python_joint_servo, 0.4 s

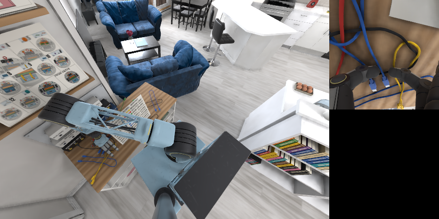R joints -40 71 -9 92 -133 -30 -28, 554 406 831, -20 14 -97, -92 -37 14, 19, tips 0 -23 158, 30 125 157, 0 20 160, -30 125 157. Torso joints 761. Base. Camera -7 158 1899, 41 -35 -84, -65 -76 0
arm.servo_j([-0.704, 1.238, -0.152, 1.613, -2.315, -0.528, -0.486])
arm.gripper.move(0.019)
arm.move_thumb(0.000, -0.023, 0.158)
arm.move_index(0.030, 0.125, 0.157)
arm.move_middle(0.000, 0.020, 0.160)
arm.move_ring(-0.030, 0.125, 0.157)
torso.move(0.761)
base.move(0.000, 0.000, 0.000)

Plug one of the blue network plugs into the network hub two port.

arm.servo_j([-0.718, 1.216, -0.162, 1.626, -2.322, -0.552, -0.479])
arm.move_thumb(0.000, -0.022, 0.159)
arm.move_ring(-0.030, 0.125, 0.156)
base.move(0.000, 0.000, -0.001)
